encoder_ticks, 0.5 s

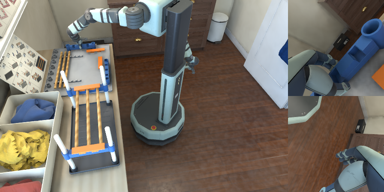R joints -10 3 3 29 36 63 6, -96 -347 558, -15 -52 -84, 96 12 -25, 81, tips 13 -10 103, 18 89 104, 3 90 105, -11 90 102. L joints 87 10 -14 43 -44 -11 -31, 625 221 849, 0 0 -100, -69 72 0, 25, tips 13 -18 105, 20 -57 106, 6 -56 106, -8 -34 55. Torso joints 824. Base. Camera -639 1114 1854, 39 -55 -74, -82 -58 0
1940,2085,2087,2378,2456,2768,2118,81,13,-10,103,18,89,104,3,90,105,-11,90,102,3036,2161,1892,2541,1552,1918,1694,25,13,-18,105,20,-57,106,6,-56,106,-8,-34,55,824,0,0,2048

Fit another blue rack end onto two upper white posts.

1940,2085,2087,2379,2457,2768,2119,81,13,-10,103,18,89,104,3,90,105,-11,90,102,3030,2162,1895,2535,1554,1917,1695,4,14,-39,99,19,-44,102,5,-44,101,-8,-34,53,823,0,0,2048
